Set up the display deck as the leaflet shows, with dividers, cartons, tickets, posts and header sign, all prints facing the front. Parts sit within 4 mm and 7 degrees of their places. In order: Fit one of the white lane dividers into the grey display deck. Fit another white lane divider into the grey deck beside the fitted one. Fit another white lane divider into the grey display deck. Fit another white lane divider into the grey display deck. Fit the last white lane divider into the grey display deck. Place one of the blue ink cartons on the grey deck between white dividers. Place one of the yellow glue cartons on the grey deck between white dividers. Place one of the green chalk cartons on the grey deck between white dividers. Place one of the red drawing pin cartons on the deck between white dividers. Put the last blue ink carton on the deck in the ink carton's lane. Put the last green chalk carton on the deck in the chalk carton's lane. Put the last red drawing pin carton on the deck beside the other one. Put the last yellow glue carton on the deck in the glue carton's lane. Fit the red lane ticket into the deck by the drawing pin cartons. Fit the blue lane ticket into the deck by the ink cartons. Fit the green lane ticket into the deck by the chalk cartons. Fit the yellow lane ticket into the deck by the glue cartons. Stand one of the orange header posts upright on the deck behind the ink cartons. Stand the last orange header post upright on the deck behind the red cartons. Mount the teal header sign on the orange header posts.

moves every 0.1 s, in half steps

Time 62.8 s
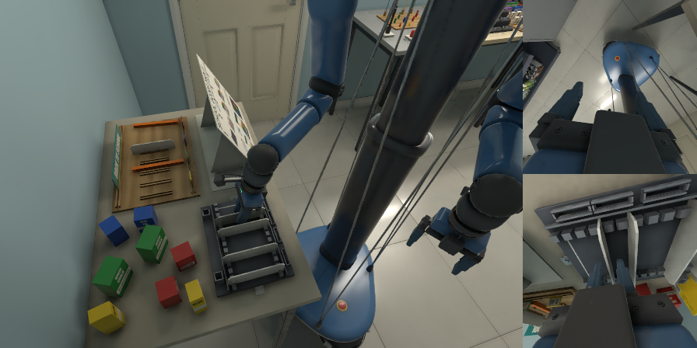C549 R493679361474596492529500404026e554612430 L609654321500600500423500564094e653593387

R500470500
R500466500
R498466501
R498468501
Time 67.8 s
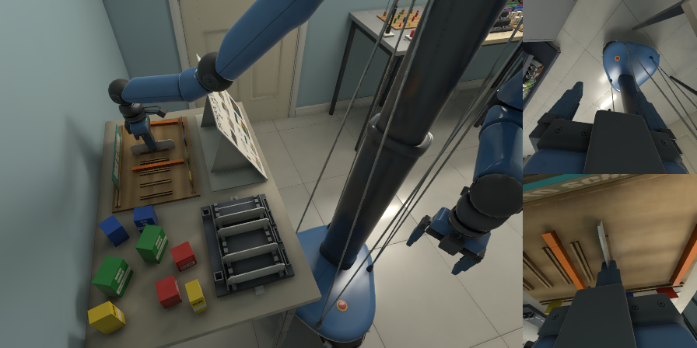C549 R411681433513599503472500596002e477596416 L608654321500600500423500564094e653593387

R502484499
R501464497
R499442491501502502500
R499424484501504504500
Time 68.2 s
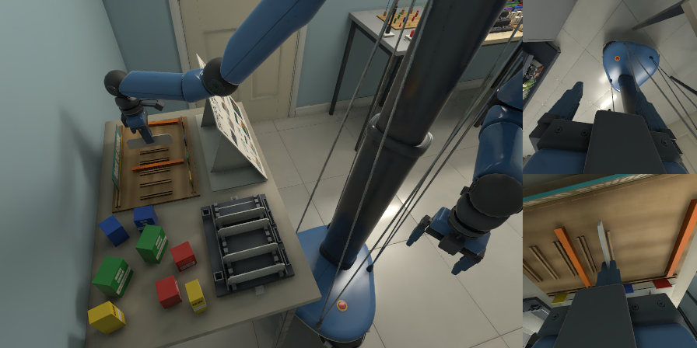C549 R411671431512599504473499596002e480599415 L608654321500600500423500564094e653593387

R500410468498506508500
R503402454499508513500
R508404444499508516500
R514410435498508518500
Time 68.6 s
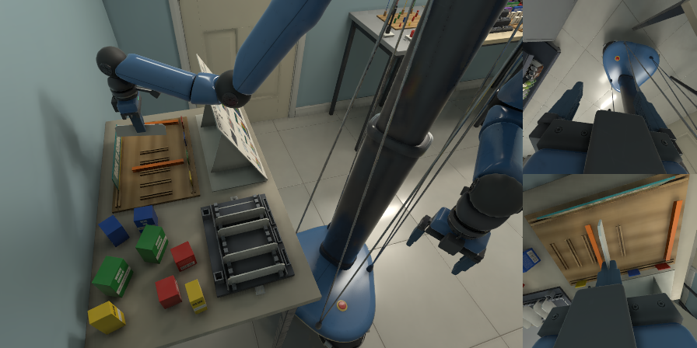C549 R412650421501600503479498598002e488605411 L608654321500600500423500564094e653594387

R526424429499506520500
R540438427500502522500
R553458422500498522500
R565476417500494522500
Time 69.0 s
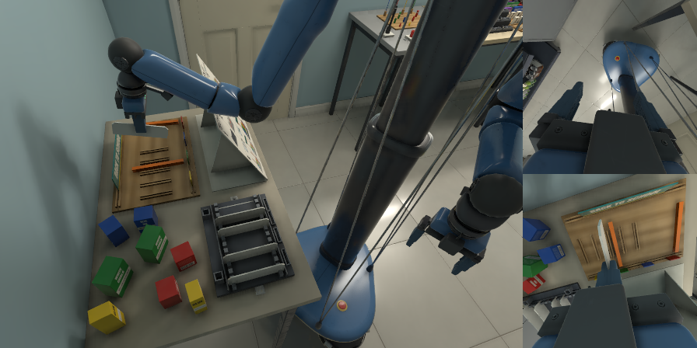C549 R422638404484599503480494598002e502612404 L608654321500600500423500564094e653594387

R571496413500492517500
R574514413501494512500
R577536421499496503500
R581552430497496492500
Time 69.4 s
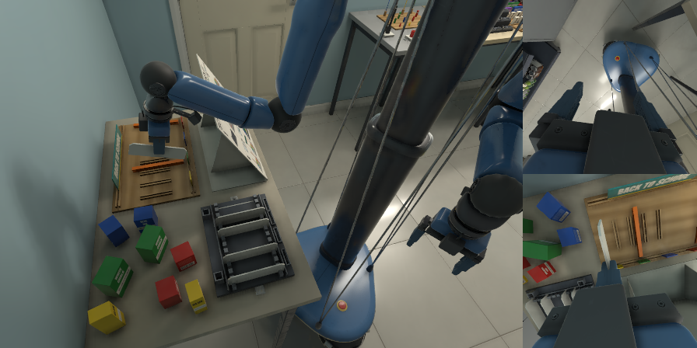C549 R439643386478597502476492597002e521617401 L609654321500600500423500564094e653594387

R588560447497496485500
R598562462499498481500
R605560472500498478500
R607558480500498476500
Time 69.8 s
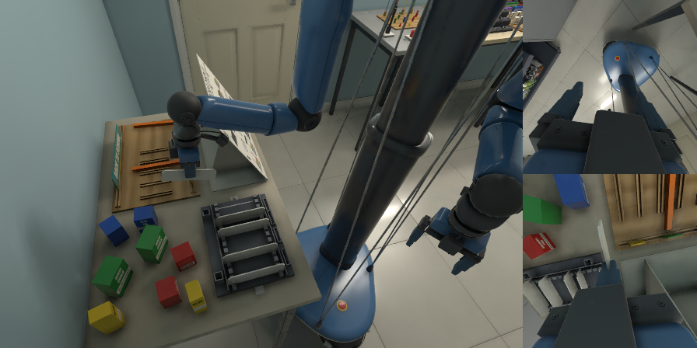C549 R461656378492600502473496596002e536618404 L608654321500600500423500564094e653594387

R609556486500498476500
R605552491501498477500
R592546493501498480500
R573538496501498484500
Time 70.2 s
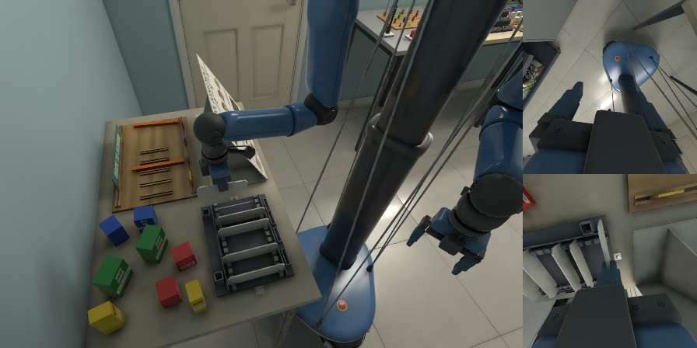C549 R482668376508600503471499596002e547617410 L609654321500600500423500564094e653593387

R551528497501498487500
R532518497
R519516499499500496500
R512516499
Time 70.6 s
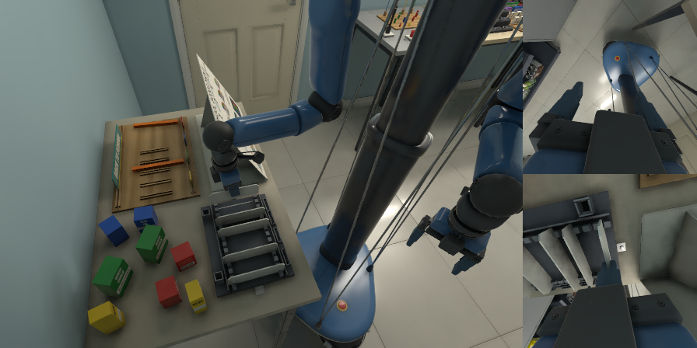C549 R489672376513599504471500596002e551616413 L609654321500600500423500564094e653593387

R504518499
R502518499
R500512500
hold
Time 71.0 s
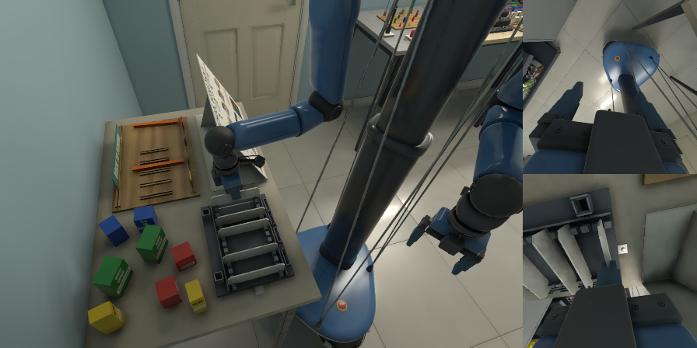C549 R490675376513599504471500596002e551616414 L609654321500600500423500564094e653593387

hold
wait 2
R500506500502500499500
R500514500
R499518498
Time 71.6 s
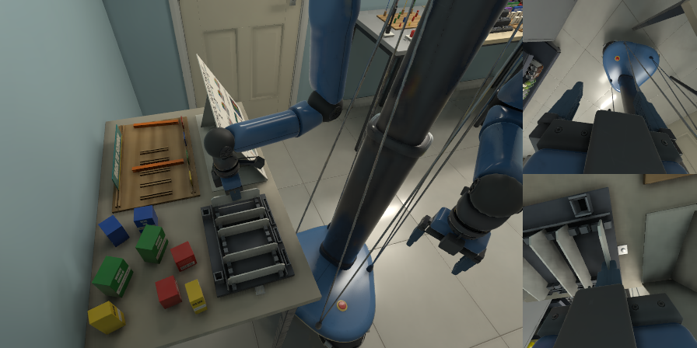C549 R490677376513599504471500596002e551616413 L609654321500600500423500564094e653593387

R499520498
R500518500
R500512500
R500506500
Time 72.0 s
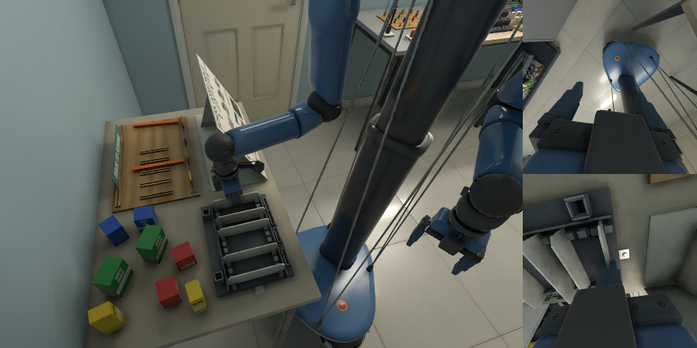C549 R489681375513599504471500596002e551616413 L609654321500600500423500564094e653593387

hold
hold
R501504502500500500524
hold
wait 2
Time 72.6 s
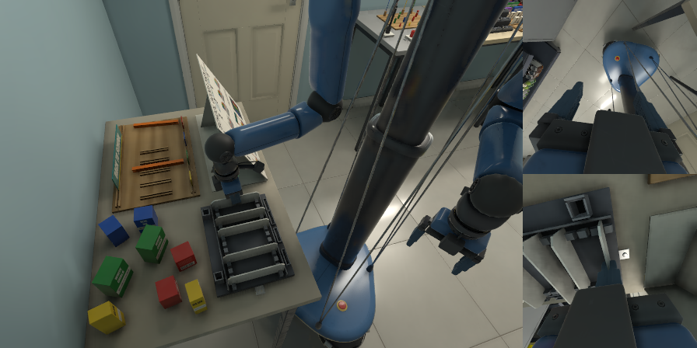C549 R490681375513599504471500596003e551616413 L609654321500600500423500564094e653593387

hold
hold
R500496500
R500486500
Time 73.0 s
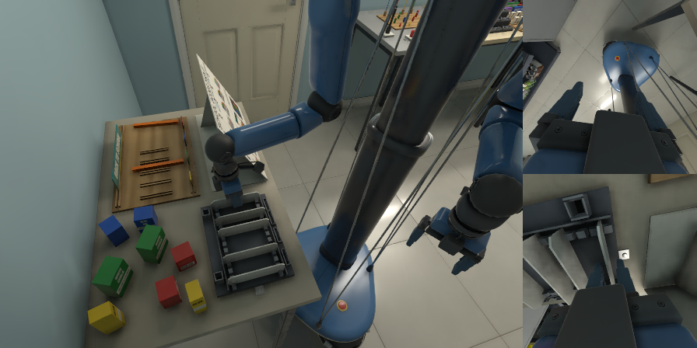C549 R490681376513599504471500596026e551616413 L608654321500600500423500564094e653594387

R500476500
R500472500
R500472500
R500474500
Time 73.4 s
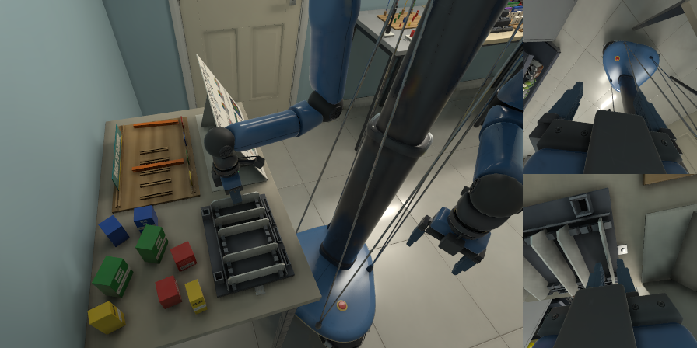C549 R490675376513599504471500596026e551616413 L609654321500600500423500564094e653593387

R499478498
R493482497500502500500
R488484496500504500500
R478486493501508502500
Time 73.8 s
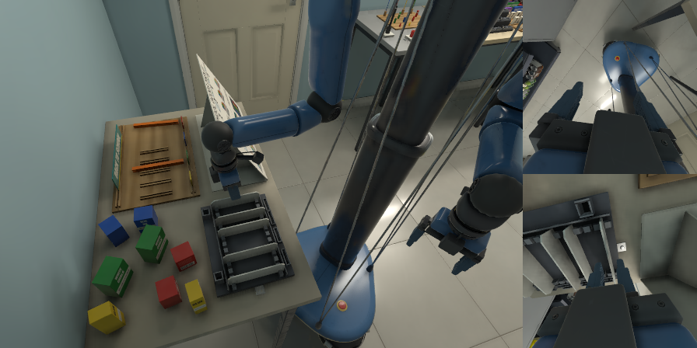C549 R488671375513599504472500596026e550617413 L609654321500600500423500564094e653593387

R467486487499512503529
R439482478501522504500
R413476468501532509500
R394476461503538512500
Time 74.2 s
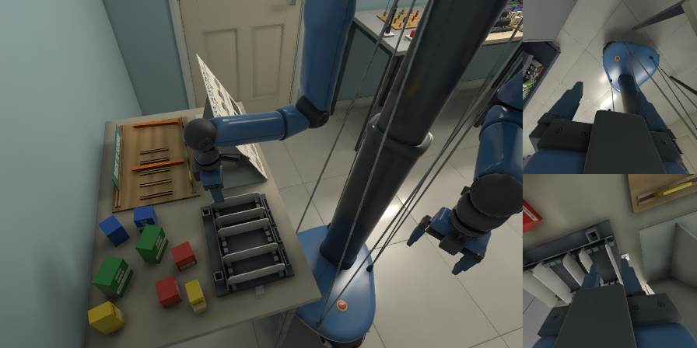C549 R475667370509600502488499599047e539618406 L609654321500600500423500564094e653593387

R386480457505544514500
R383484456508554516500
R384486458514560517500
R384490461513556515500
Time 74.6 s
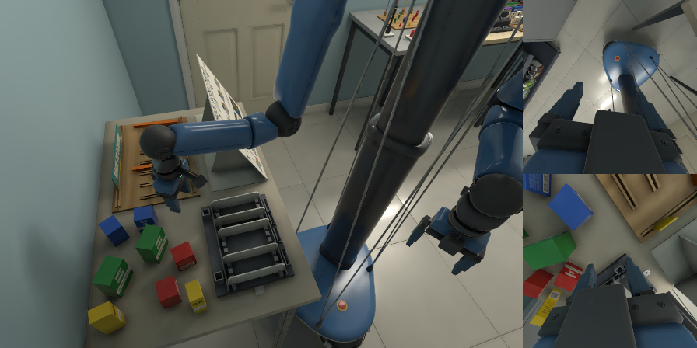C549 R449663361500600508529492595055e518616395 L608654321500600500423500564094e653593387

R380496463507550514500
R380500463503542515500
R383504464500534514500
R394508468499526513500
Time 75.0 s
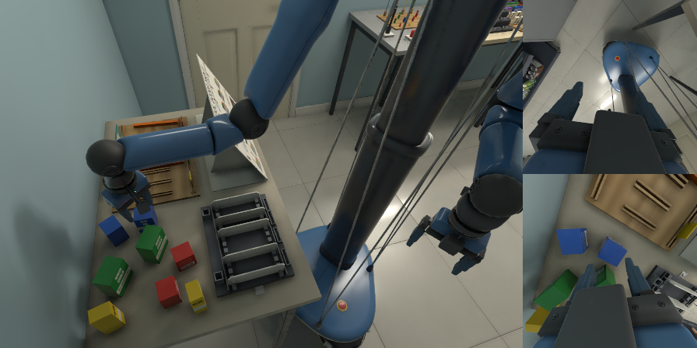C549 R423663352493599513559493580055e497607383 L608654321500600500423500564094e653593387

R411510473498520511500
R438508480497514509500
R459508487497508507500
R474510491498504504500
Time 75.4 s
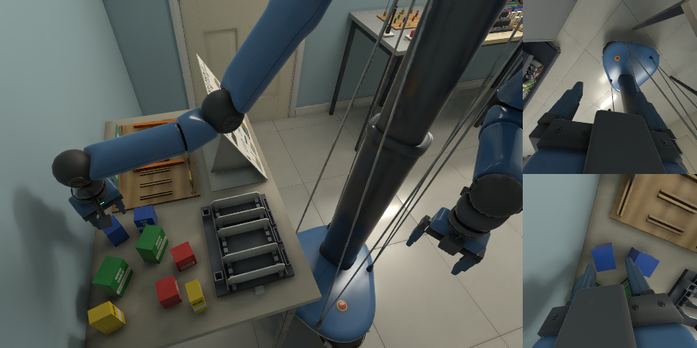C549 R408665347489599513569498573055e484597377 L608654321500600500423500564094e653593387

R484512494
R492516498498500501500
R497518499
R500514500
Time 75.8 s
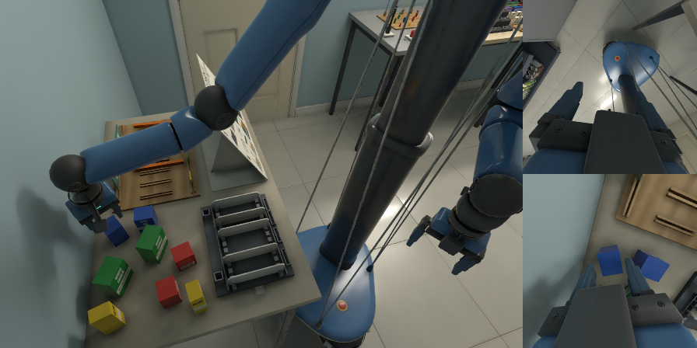C549 R405668346488599512569499572055e482595376 L608654321500600500423500564094e653593387

hold
hold
hold
hold
hold
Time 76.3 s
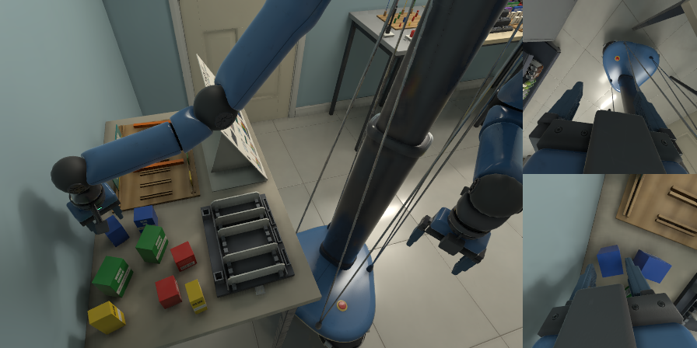C549 R405669346488599512569500572055e482595376 L609654321500600500423500564094e653593387

R499508503501498502500
R501516504501496502500
R501526502
R501530502500498500500
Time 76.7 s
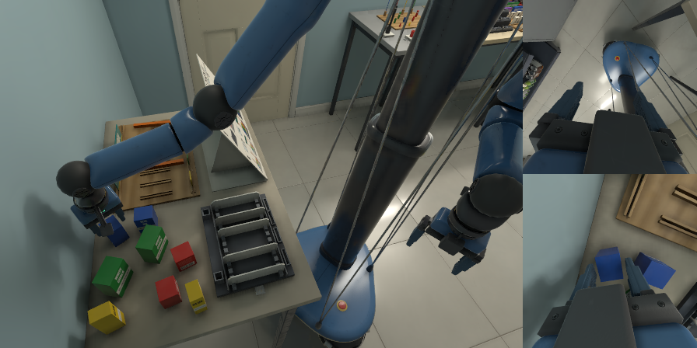C549 R406674347487598512568500573055e481594376 L609654321500600500423500564094e653593387

R498526501
R498520501498500501497
R500510500
R502504499500500500500
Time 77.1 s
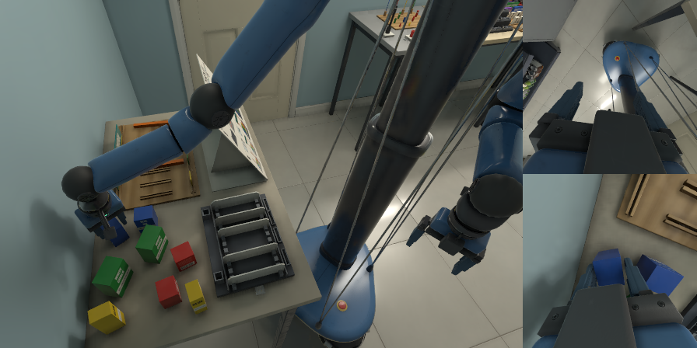C549 R405677347487598512568500574052e480593375 L608654321500600500423500564094e653593387

R500500500500500500497
R500500500
R500500500500500500497
hold
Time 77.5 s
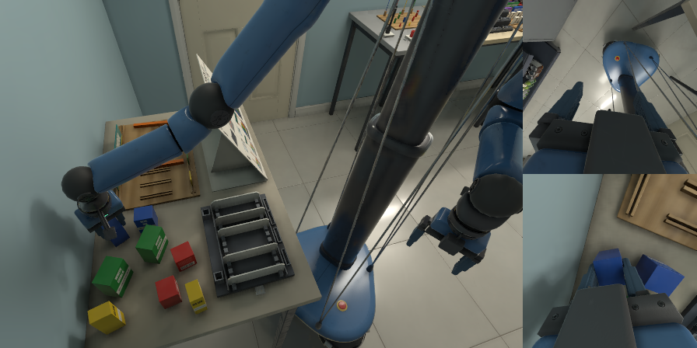C549 R405677347487598512568500574046e480593375 L609654321500600500423500564094e653593387

R500500500500500500497
hold
R500500500500500500497
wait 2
R503478498499494498500
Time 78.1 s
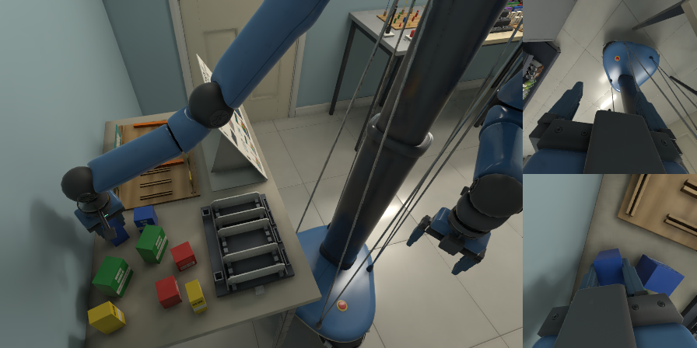C549 R405677347487598512568500574043e480593375 L609654321500600500423500564094e653593387

R510454493498486497500
R523434484494466492500
R541420475491444487500
R555420470491430487500
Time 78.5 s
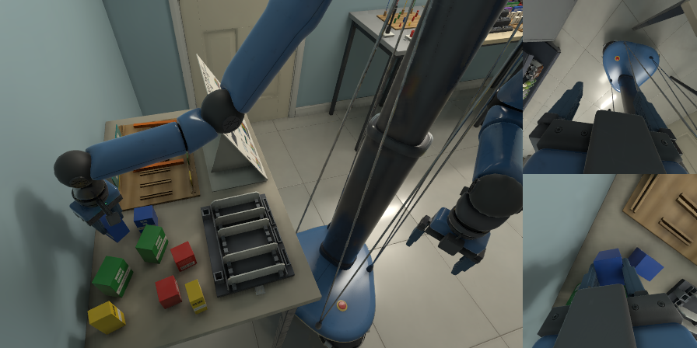C549 R410664344491599505547500588043e486599378 L608654321500600500423500564094e653594387

R565430468490424490500
R575444468494422495500
R583456472497422502500
R591472474500422507500
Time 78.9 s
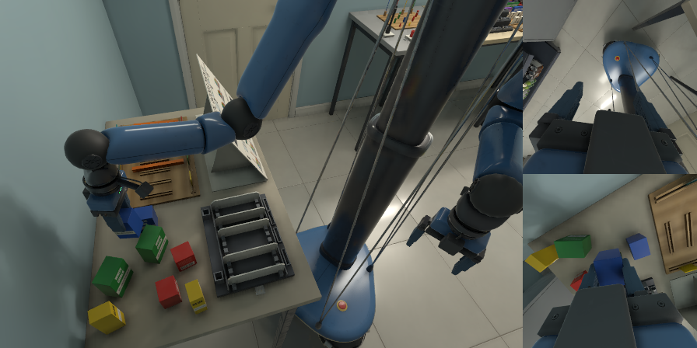C549 R426651337494600496490504599043e497606381 L608654321500600500423500564094e653594387

R600484476504422509500
R603492478507424510500
R605500479507426510500
R607508480507426507500
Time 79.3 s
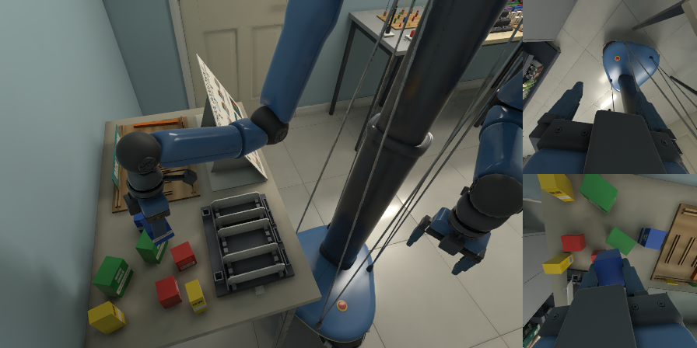C549 R449649332489599495436497577043e514613386 L609654321500600500423500564094e653594387

R607512480506428505500
R607514480504428502500
R609518479503426498500
R608520477499426496500
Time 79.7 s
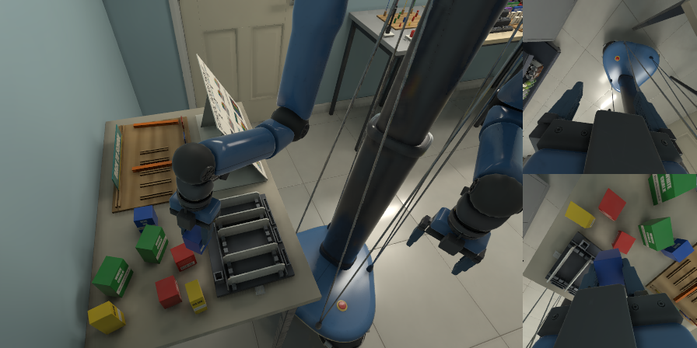C549 R473652328490599492405493530043e527617393 L609654321500600500423500564094e653594387

R602520476494430492500
R589518481493440490500
R569516484494452492500
R547514487494466495500
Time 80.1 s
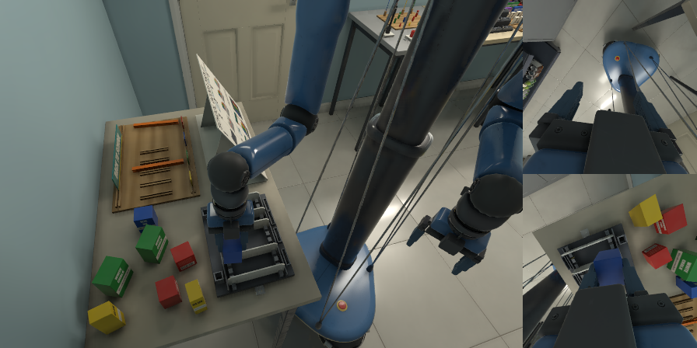C549 R493656324500599486401498484043e532618399 L609654321500600500423500564094e653594387

R530512491495478496500
R519512496498486497500
R512514497498492497500
R506516498
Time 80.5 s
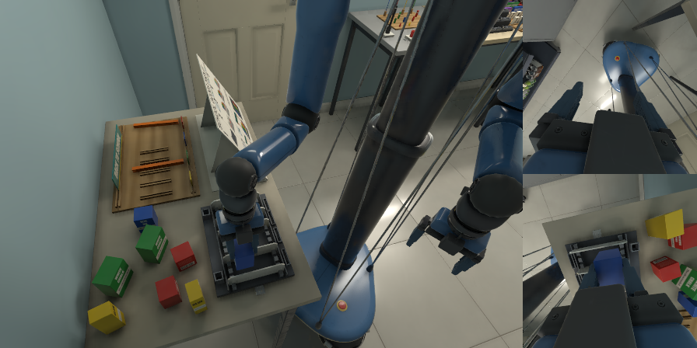C549 R498659322505599484404500471043e533618401 L608654321500600500423500564094e653593387

R503518501
R500512500500500500500
hold
hold
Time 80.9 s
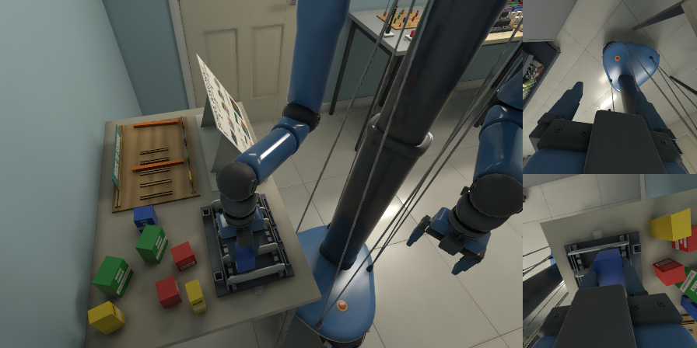C549 R498662322505599484404500471043e534618401 L608654321500600500423500564094e653593387

hold
R500500500
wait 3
R499504503
R499512503497500499500
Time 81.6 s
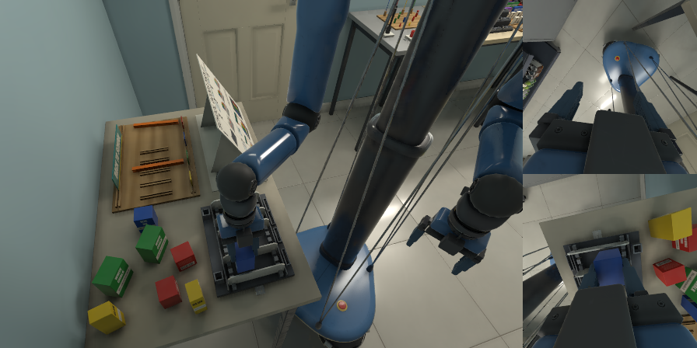C549 R498663323505598483404500471043e534618401 L608654321500600500423500564094e653593387

R499522503
R501530502
R500534500
R500536500
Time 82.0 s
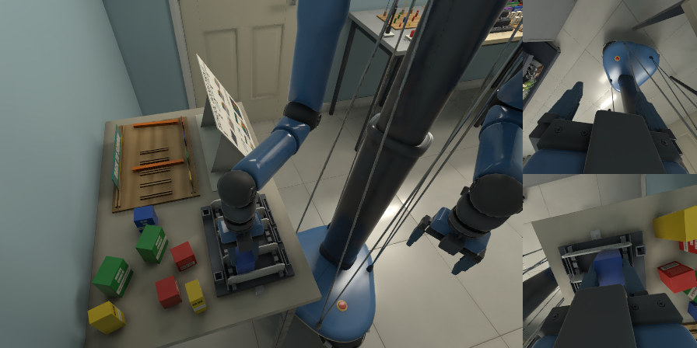C549 R498670323505598482404500471043e534618403 L609654321500600500423500564094e653593387

R500530500
R500522500500500500512
R500512500
hold
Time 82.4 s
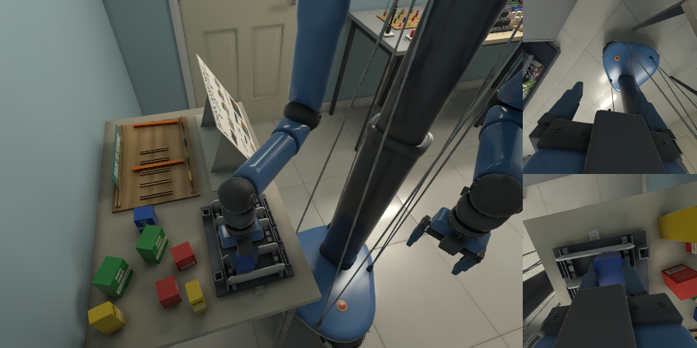C549 R498674323505598483404500471047e535618403 L609654321500600500423500564094e653593387

R500500500
hold
hold
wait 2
R500490500
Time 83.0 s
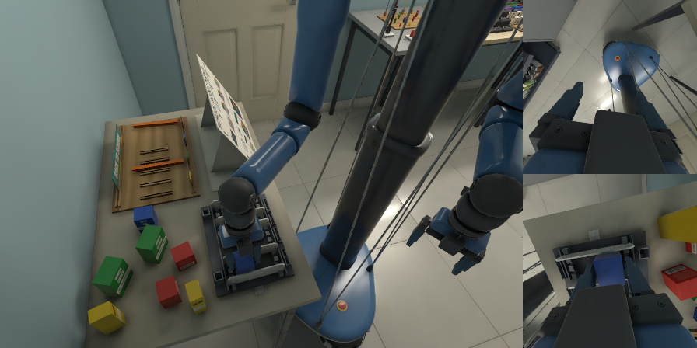C549 R498674323505598483404500471055e535618403 L609654321500600500423500564094e653593387

R500480500
R500476500
R500476500
R500476500
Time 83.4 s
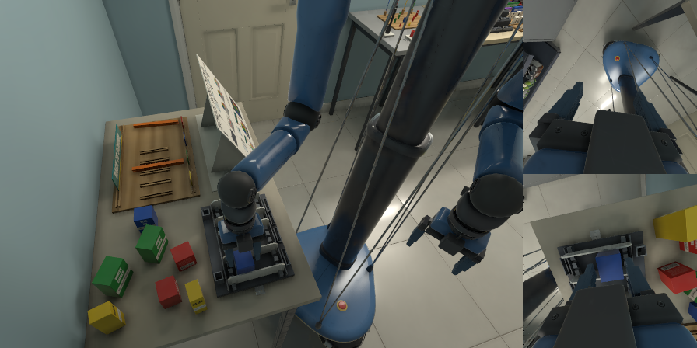C549 R498669323505598482404500471055e535618403 L609654321500600500423500564094e653593387

R500478500
R496480498
R492482496500504500500
R484486491501508497500
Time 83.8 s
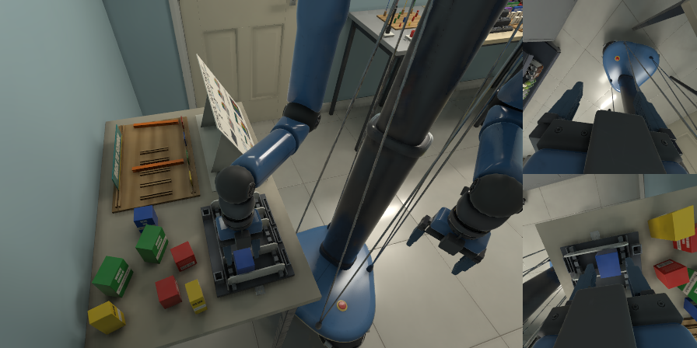C549 R497665322505598482404500473055e534618402 L609654321500600500423500564094e653593387

R475488488501512497497
R454486476501522497500
R432482464502532496500
R409480456503542498500
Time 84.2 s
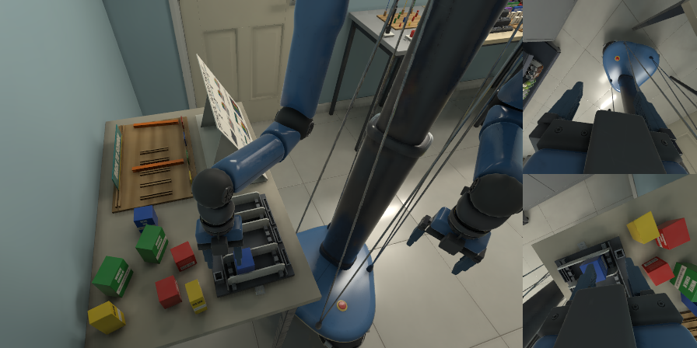C549 R485661316504598482400503493052e528617393 L609654321500600500423500564094e653593387

R394482451504548502500
R387484451505550507497
R384488454505552511500
R381490458503552515497
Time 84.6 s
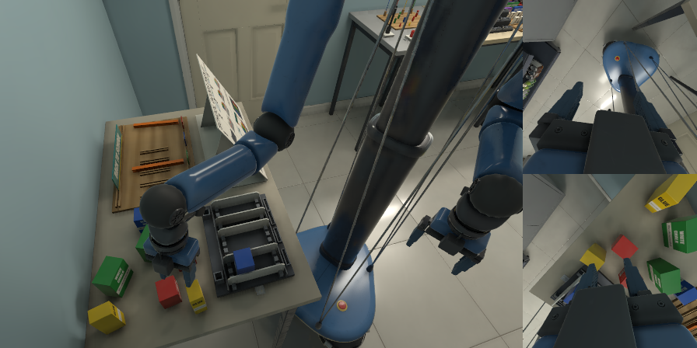C549 R459659305493599486405497532046e514611377 L608654321500600500423500564094e653593387

R381492460500554517500
R383494456492554517497
R388494453487552516500
R405496456482546510500
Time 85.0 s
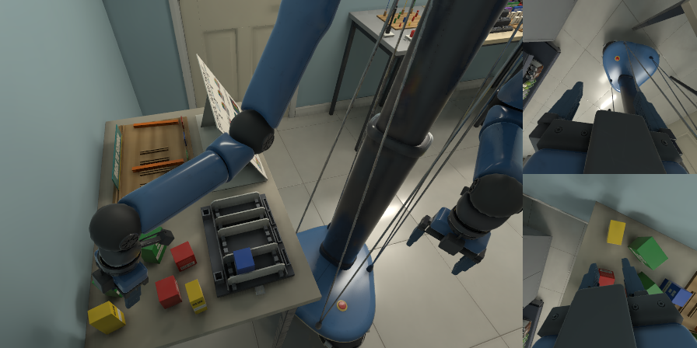C549 R434657295477596487426492567043e502602365 L609654321500600500423500564094e653593387

R425498461482538505500
R446500471485526503500
R466502479487516502500
R482506488491510501497
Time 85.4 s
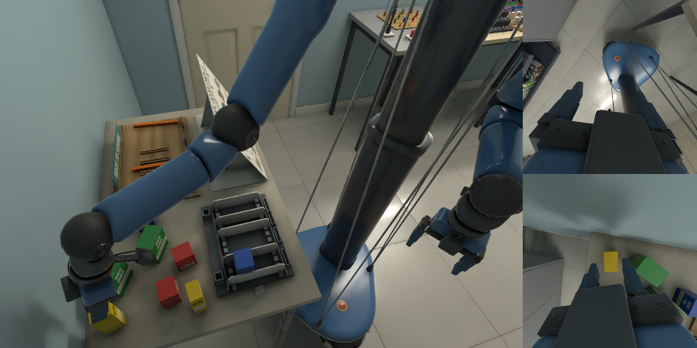C549 R423658289473594481440499580043e494594359 L608654321500600500423500564094e653593387

R488510493496508501500
R494514495
R499518498
R500514500
